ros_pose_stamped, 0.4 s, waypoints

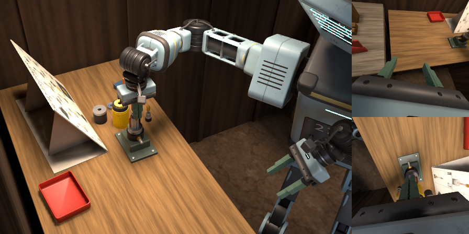R 263 -613 166, -1 0 -100, 84 -54 -1, 2. L 343 -127 226, 45 -55 -70, -78 -63 -1, 68. Base. Camera 1080 -54 1078, -65 -34 -68, -49 87 4
right_pose: {position: {x: 0.2631, y: -0.6135, z: 0.1659}, orientation: {x: -0.878, y: -0.478, z: 0.002, w: 0.002}}
right_gripper: {position: 0.0018}
left_pose: {position: {x: 0.3431, y: -0.1265, z: 0.2261}, orientation: {x: 0.831, y: -0.400, z: 0.351, w: 0.164}}
left_gripper: {position: 0.0681}
base: {forward: 0.0000, left: 0.0000, turn_left: 0.000}

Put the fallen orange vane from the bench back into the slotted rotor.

right_pose: {position: {x: 0.2631, y: -0.6135, z: 0.1531}, orientation: {x: -0.878, y: -0.478, z: 0.002, w: 0.002}}
right_gripper: {position: 0.0000}
left_pose: {position: {x: 0.3431, y: -0.1265, z: 0.2262}, orientation: {x: 0.831, y: -0.400, z: 0.351, w: 0.164}}
base: {forward: 0.0000, left: -0.0003, turn_left: 0.000}
